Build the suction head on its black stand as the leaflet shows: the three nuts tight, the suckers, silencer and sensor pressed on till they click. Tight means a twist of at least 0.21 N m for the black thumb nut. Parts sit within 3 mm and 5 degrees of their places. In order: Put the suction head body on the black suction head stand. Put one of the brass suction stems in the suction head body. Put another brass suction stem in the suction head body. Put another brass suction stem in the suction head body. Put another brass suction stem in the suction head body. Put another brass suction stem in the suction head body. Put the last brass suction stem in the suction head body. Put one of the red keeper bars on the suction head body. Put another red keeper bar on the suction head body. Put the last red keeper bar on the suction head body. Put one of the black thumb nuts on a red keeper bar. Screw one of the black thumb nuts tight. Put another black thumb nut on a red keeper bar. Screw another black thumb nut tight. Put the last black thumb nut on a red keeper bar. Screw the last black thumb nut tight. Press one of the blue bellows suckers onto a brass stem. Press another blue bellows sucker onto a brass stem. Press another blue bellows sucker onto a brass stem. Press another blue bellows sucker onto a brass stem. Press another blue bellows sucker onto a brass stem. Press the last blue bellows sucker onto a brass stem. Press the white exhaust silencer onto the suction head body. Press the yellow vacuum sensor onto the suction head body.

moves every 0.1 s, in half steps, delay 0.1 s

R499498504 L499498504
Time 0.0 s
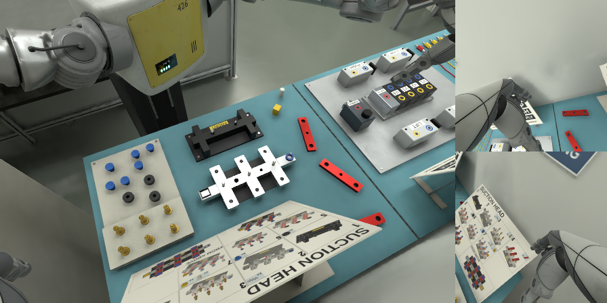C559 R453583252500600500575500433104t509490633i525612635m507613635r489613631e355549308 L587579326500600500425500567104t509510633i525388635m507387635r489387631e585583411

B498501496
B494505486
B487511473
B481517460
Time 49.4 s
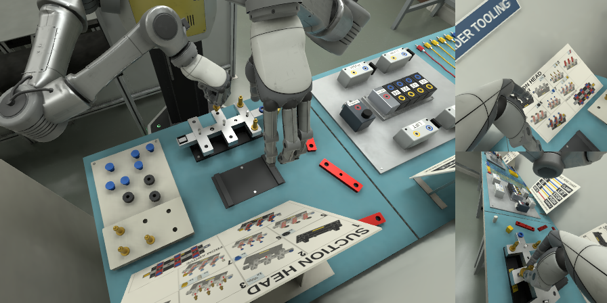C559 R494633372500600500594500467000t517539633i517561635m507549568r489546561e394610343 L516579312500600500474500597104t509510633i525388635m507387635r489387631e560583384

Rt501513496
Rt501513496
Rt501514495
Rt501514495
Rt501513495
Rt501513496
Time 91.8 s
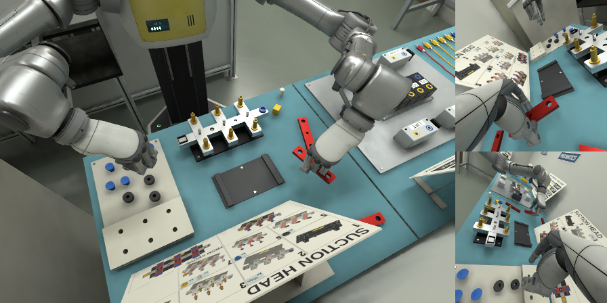C559 R453623318500600500600500492018t515527634i517575635m507547580r489544571e351595353 L551643329501600499575500566011t517468622i518431623m507452568r489454560e593618424

L400468509500510500500t501489497
L402468514500510500500t501489497
L402468521501512502500t501489497
L403468524501512502500t501489497
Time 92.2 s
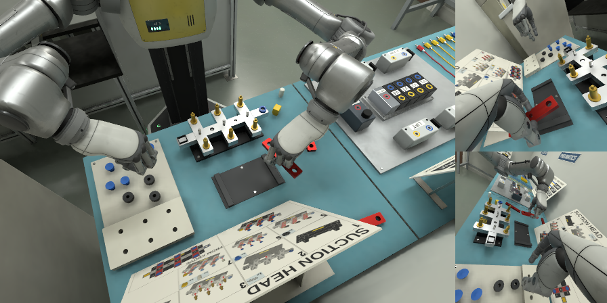C559 R453623318500600500600500492018t515527634i517575635m507547580r489544571e351595353 L530637331501600499580500560011t517468622i518431623m507452568r489454560e589618417

L405468530500510500500t501489497
L406470536500510500500t501489497
L409468544499510503500t501489497
L412470547501510502500t501489497
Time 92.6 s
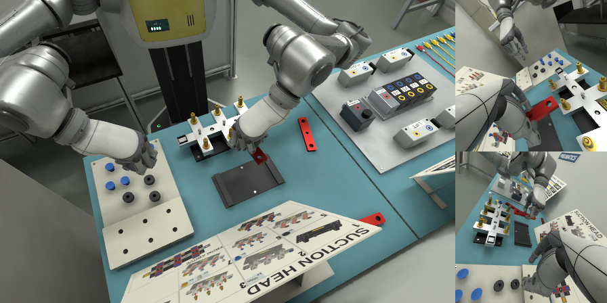C559 R453623318500600500600500492018t515527634i517575635m507547580r489544571e351595353 L508630340501600499585500553011t517468622i518431623m507452568r489454560e584617410

L415470548501512502500t501489497
L413472549501512502500t501489497
L413482549500510500500t501489497
L416496547500510500500t501489497
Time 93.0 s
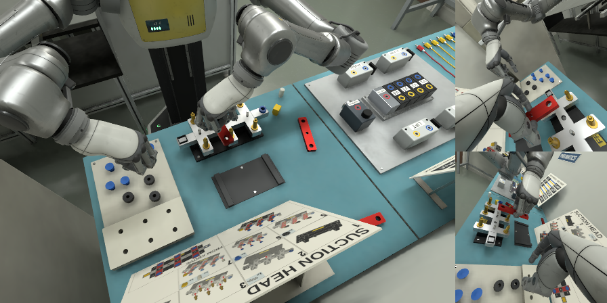C559 R453623318500600500600500492018t515527634i517575635m507547580r489544571e351595353 L489625350501600499589500546011t517468622i518431623m507452568r489454560e578615402

L436518537501508502500t501489497
L461538523t501489497
L483538512501502502500t501489497
L495524506t501489497
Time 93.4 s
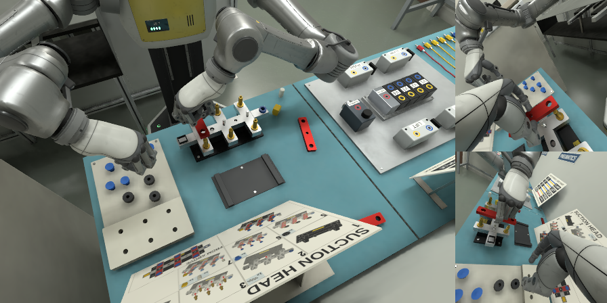C559 R453623318500600500600500492018t515527634i517575635m507547580r489544571e351595353 L481632354500600499590500543011t517468622i518431623m507452568r489454560e574620400

L501510504t501489497
L501502504t501489497
Lt501489497
Lt501489497
Lt501489497
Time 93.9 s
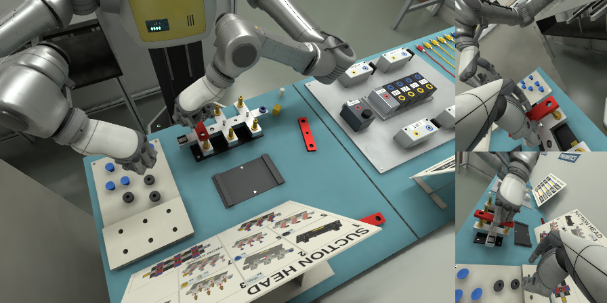C559 R453623318500600500600500492018t515527634i517575635m507547580r489544571e351595353 L481633354500600499590500543011t517468622i518431623m507452568r489454560e574621401

Lt501489497
Lt501489497
Lt501489497
Lt501489497
Lt501489497
L503500501t501489497
Lt501489497
L501498504t501489497
Lt501489497
Lt501489497
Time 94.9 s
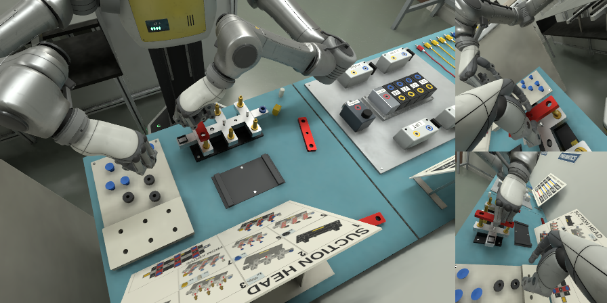C559 R453623318500600500600500492018t515527634i517575635m507547580r489544571e351595353 L481633354500600499590500543011t517468622i518431623m507452568r489454560e574621401

Lt501489497
Lt501489497
Lt501489497
Lt501489497
Lt501489497
Lt501489497
Lt501489497
Lt501489497
Lt501489497
Lt501489497
Lt501489497
Lt501489497
Lt501489497
L503500501t501489497
L506506500500498500500t501489497
L508510499500496500500t501489497
L504510501t501489497
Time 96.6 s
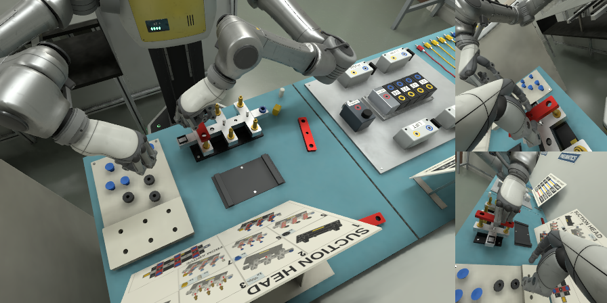C559 R453623318500600500600500492018t515527634i517575635m507547580r489544571e351595353 L483635354500600499590500544011t517468622i518431623m507452568r489454560e575622402

L501510502t501489497
L497510499t501489497
L497510499t501489497
L501514502t501489497
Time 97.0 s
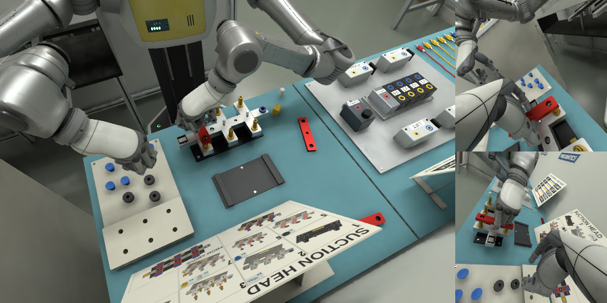C559 R453623318500600500600500492018t515527634i517575635m507547580r489544571e351595353 L482638353500600499590500544011t517468622i518431623m507452568r489454560e574623402

L501518504t501489497
L501522502t501489497
L501520502t501489497
L501518502t501489497
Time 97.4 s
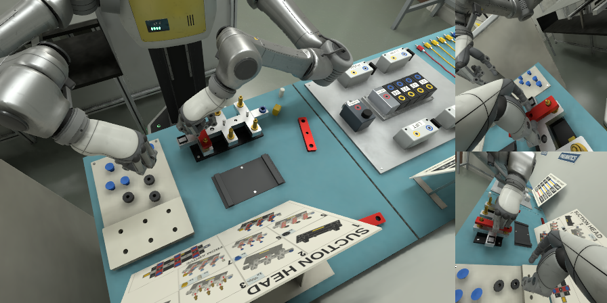C559 R453623318500600500600500492018t515527634i517575635m507547580r489544571e351595353 L482642353500600500590500544011t517468622i518431623m507452568r489454560e574626404

L501512502t501489497
L501508502t501489497
Lt501489497
Lt501489497
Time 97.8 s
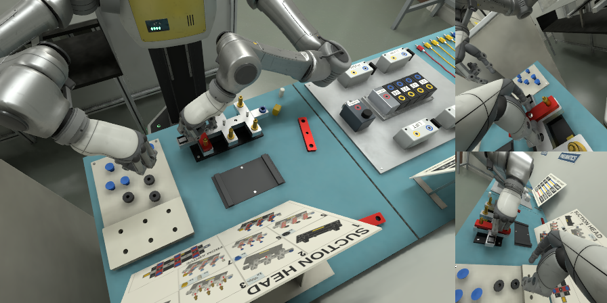C559 R453623318500600500600500492018t515527634i517575635m507547580r489544571e351595353 L482644353500600499590500544011t517469622i518431623m507452568r489454560e574628405

Lt501489497
Lt501489497
Lt501489497
Lt500494499i501506498
Lt500499500i500501500
Lt500501500i500499500
L501498502
Lt500501500i500499500
hold
L501492502t499504500i499496500
L501480502t499509500i499490500m500501505r500502505
L503462503t498510500i498489500m500502508r500501506
